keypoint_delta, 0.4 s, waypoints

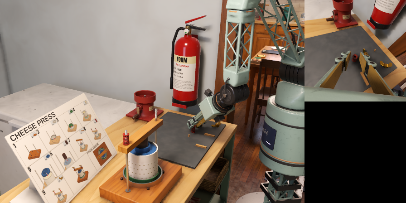R 213 650 1321, -34 71 62, 88 0 47, 38. Base. Camera 1582, 0 38 93, 100 -1 0

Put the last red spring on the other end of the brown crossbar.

R497510504500501499500501500
